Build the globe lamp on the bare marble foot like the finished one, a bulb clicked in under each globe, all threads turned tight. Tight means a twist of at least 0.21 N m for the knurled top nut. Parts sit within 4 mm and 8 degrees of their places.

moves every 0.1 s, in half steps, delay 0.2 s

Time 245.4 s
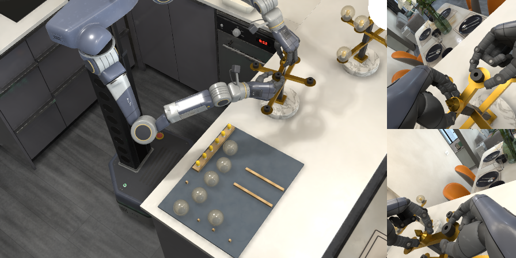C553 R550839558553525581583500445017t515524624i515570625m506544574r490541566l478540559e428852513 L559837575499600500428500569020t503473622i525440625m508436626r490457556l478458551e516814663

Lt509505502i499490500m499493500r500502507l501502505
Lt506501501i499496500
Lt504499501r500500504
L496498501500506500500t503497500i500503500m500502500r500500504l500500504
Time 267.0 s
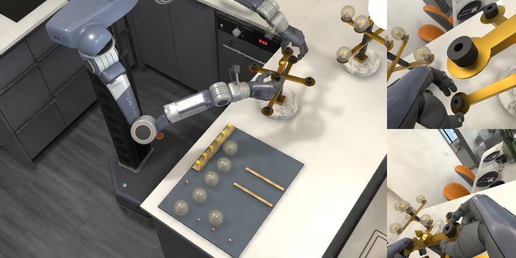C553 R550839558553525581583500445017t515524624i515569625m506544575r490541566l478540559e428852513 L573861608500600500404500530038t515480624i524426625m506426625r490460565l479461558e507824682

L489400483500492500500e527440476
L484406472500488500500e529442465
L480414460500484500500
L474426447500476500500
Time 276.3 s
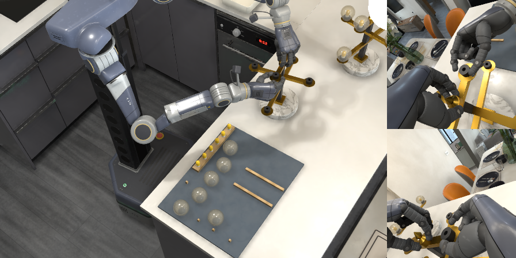C553 R550839557553525581583500445018t515524624i515569625m506544575r490541566l478540559e428851512 L557837575500600500474500597015t519468624i525439625m505437625r490459557l478459551e516813663

L497498500500554500500
L497498500500556500500
Rt500503500 L496496498500552500500t493469486r500499499l500499500
L496496498500532500500
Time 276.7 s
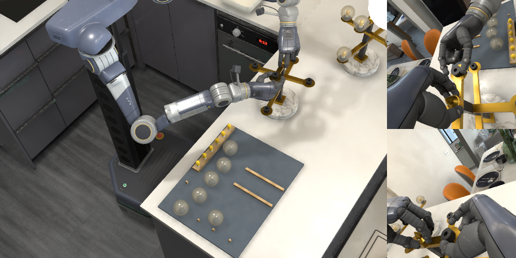C553 R550839557553525581583500445019t515523624i515569625m506544575r490541566l478540559e428851512 L557837575499600500507501600015t519468624i525438625m505438625r490458556l478459551e517812659

Rt500505500
L494496499500504497500
Rt500506500
L496496498500502500500t492469485
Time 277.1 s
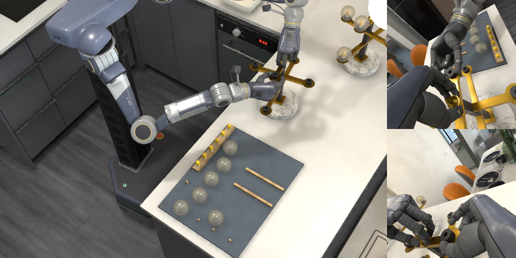C553 R550839557553525581584500445019t515522625i515569625m506544575r490541566l478540559e428851512 L557837575499600500526501597015t519469624i525439625m505438625r490457556l478458551e518810653

Rt500506499
Rt500506499
L494496499500498500500
Rt500506499 L496496501500486500500
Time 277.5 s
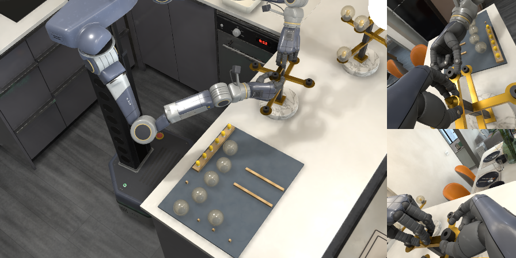C553 R550839557553525581584500445018t515523625i515569625m506544575r490541566l478540559e428851512 L557837575500600500526500596016t518469624i525439625m505438625r490457556l478458551e518810653

L497496500500472500500t496476491i497511496m501513495
L497494500500464500500t498491498i499503499m500505499e496502528
L497494500500464500500t502501500i500499500m499500500
Rt500504499 L498494501500478500500t503502500i501497500m499499499
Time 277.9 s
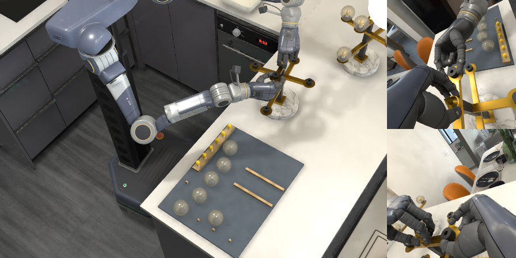C553 R550839557553525581584500445017t515525625i515569625m506544575r490541566l478540559e428851512 L557837575500600499511501599016t515469624i524439625m506437625r490457556l478458551e518812656

Lt503503500i501496500m500498499
Rt500502499 Lt501504500i500496500m500497499
Rt500501499 Lt499506500i500494501m501494500r500502504l501502503
Rt500500499 Lt498504500i499495500m501496500l501503504
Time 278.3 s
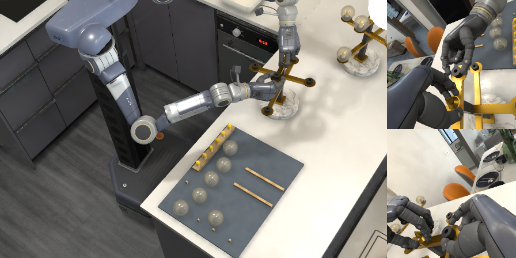C553 R550839557553525581583500445014t515527624i515569625m506544575r490541566l478540559e428851512 L557837575500600499498501600022t518472624i525436625m505434625r490457556l478458551e517812660

Li499496500r500502507l500501503
Rt500499500 Li499498500l500500502
Rt500498501 Lt499501500r500500504l500500502
Rt500498501 L496500501502478499500r500500502
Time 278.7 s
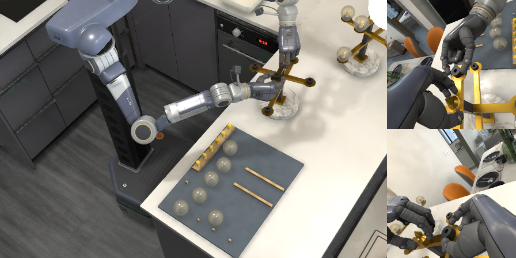C553 R550839557553525581583500445015t515527623i515569625m506544575r490541566l478540559e428851512 L557837575500600499498501600032t516477624i524430625m506430625r490460562l478460555e517812660

Rt500498501 L497500500502438499500r500500502l500500502
L494500499500412500500r500500502
L494500499498404501500l500500502e497504510
L496498498500402500500t500499500l501501502
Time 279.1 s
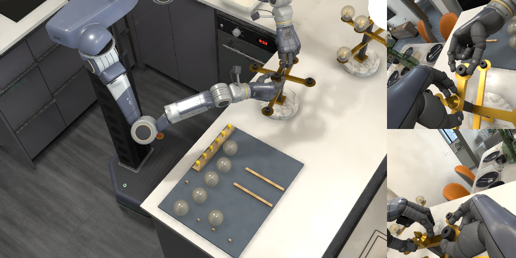C553 R550839557553525581583500445017t515524624i515569625m506544575r490541566l478540559e428851512 L557837575500600500461500592033t515477624i524429625m506430625r490460565l478460557e516812665

L496500495500400500500t500489498i499505499m500505499r500500499l501501501
L499498496499414498500t501479495i499509498m500509497r500500497l501500498
L499498496499452498500t500501501i500500501m500500501r500501500l500500501
Lt500504501i501497501m500499501r500500501
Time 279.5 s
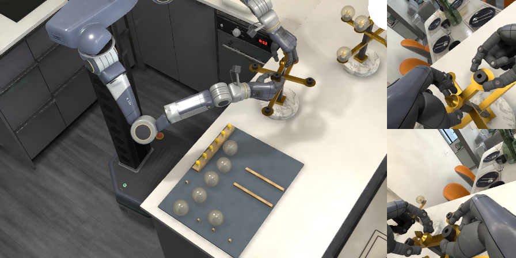C553 R550839557553525581583500445017t515524625i515569625m506544575r490541566l478540559e428851512 L557837575500600500414500551024t515471623i523432624m506432624r490460565l479461559e517811662

Lt502489497i500504499m500505498r500499500l501500500
Lt503474491i499513496m500513495r500500497l501500497
Lt503472489i498515496m500514495r500500497
L498498501500508500500t502476490i499510497r500500497l500500497
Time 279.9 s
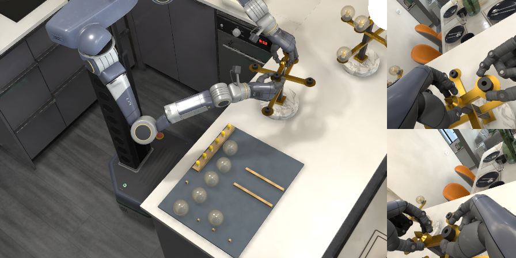C553 R550839557553525581583500445017t515524625i515569625m506544575r490541566l478540559e428851512 L557837574500600499408500539018t516468623i523435624m506434624r490459565l479461559e518809659

L498498501500526500500t502475490i498511497m499515495r500500497
L498500501500540500500t502474489m499515494r500500497l500499498
R500498500 L497500500500546500500t501473488i498512496m499515494r500500497l501499498e495510516
L497500500500546500500t499471487i499513496m500515494r500499497l500499498
